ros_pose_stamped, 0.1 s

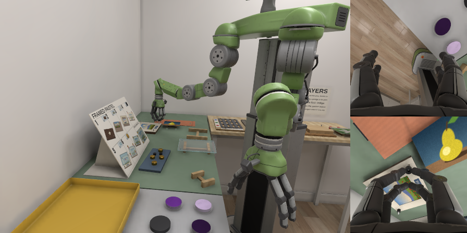R 248 -678 55, 7 4 -100, -48 88 0, 10, tips 18 -13 146, 18 14 146, -18 6 144, -18 -7 144. L 411 392 140, 0 0 -100, 17 -98 0, 126, tips 18 74 147, 18 -74 147, -18 -74 147, -18 74 147. Base. Camera 823 708 478, -44 -86 -26, -89 45 4
right_pose: {position: {x: 0.2476, y: -0.6782, z: 0.0550}, orientation: {x: -0.247, y: 0.968, z: 0.011, w: 0.037}}
right_gripper: {position: 0.0104}
right_thumb: {thumb_x: 0.0184, thumb_y: -0.0128, thumb_z: 0.1464}
right_index: {index_x: 0.0184, index_y: 0.0135, index_z: 0.1459}
right_middle: {middle_x: -0.0184, middle_y: 0.0061, middle_z: 0.1442}
right_ring: {ring_x: -0.0184, ring_y: -0.0072, ring_z: 0.1443}
left_pose: {position: {x: 0.4113, y: 0.3919, z: 0.1395}, orientation: {x: -0.996, y: -0.087, z: -0.001, w: 0.002}}
left_gripper: {position: 0.1261}
left_thumb: {thumb_x: 0.0184, thumb_y: 0.0740, thumb_z: 0.1466}
left_index: {index_x: 0.0184, index_y: -0.0741, index_z: 0.1465}
left_middle: {middle_x: -0.0184, middle_y: -0.0741, middle_z: 0.1465}
left_ring: {ring_x: -0.0184, ring_y: 0.0741, ring_z: 0.1465}
base: {forward: 0.0000, left: 0.0000, turn_left: 0.000}

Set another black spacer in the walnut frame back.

right_pose: {position: {x: 0.2477, y: -0.6781, z: 0.0435}, orientation: {x: -0.246, y: 0.968, z: 0.011, w: 0.037}}
right_gripper: {position: 0.0000}
right_thumb: {thumb_x: 0.0184, thumb_y: -0.0064, thumb_z: 0.1440}
right_index: {index_x: 0.0184, index_y: 0.0042, index_z: 0.1426}
right_middle: {middle_x: -0.0184, middle_y: 0.0034, middle_z: 0.1432}
right_ring: {ring_x: -0.0184, ring_y: -0.0044, ring_z: 0.1433}
